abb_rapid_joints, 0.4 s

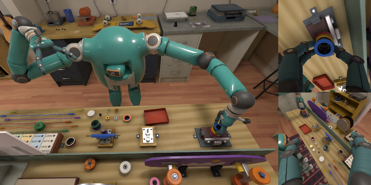R joints 44 74 56 142 -59 97 -65, 277 -240 1214, 61 59 -53, 74 -67 10, 126, tips 0 -75 146, 12 74 147, -12 74 147. L joints 69 73 -40 67 -99 96 -25, 543 492 901, -1 0 -100, 85 -53 -1, 37, tips 0 28 146, 12 -29 146, -12 -25 146. Torso joints 444. Base. Camera 808 72 1543, -67 5 -74, 12 99 -4
T_ROB_R: MoveAbsJ [44.0,74.1,55.9,142.4,-59.0,96.9,-64.6], vmax, fine, tool0;
T_ROB_R: g_MoveTo 126.1;
T_ROB_R: Set_thumb [0.0,-74.9,145.6];
T_ROB_R: Set_index [11.5,73.6,146.7];
T_ROB_R: Set_middle [-11.5,73.6,146.7];
T_ROB_L: MoveAbsJ [68.6,73.2,-39.7,67.0,-99.2,95.7,-25.0], vmax, fine, tool0;
T_ROB_L: g_MoveTo 37.3;
T_ROB_L: Set_thumb [0.0,27.5,145.6];
T_ROB_L: Set_index [11.5,-28.9,146.3];
T_ROB_L: Set_middle [-11.5,-24.8,146.2];
Set_torso [443.9];
Set_base [0.0,0.0,0.0];

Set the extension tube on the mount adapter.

T_ROB_R: MoveAbsJ [44.1,74.2,55.7,142.4,-59.2,96.8,-64.6], vmax, fine, tool0;
T_ROB_L: MoveAbsJ [69.2,74.2,-41.9,66.8,-97.8,94.2,-75.4], vmax, fine, tool0;
T_ROB_L: g_MoveTo 22.4;
T_ROB_L: Set_thumb [0.0,10.6,140.6];
T_ROB_L: Set_index [11.5,-14.6,142.7];
T_ROB_L: Set_middle [-11.5,-13.2,143.4];
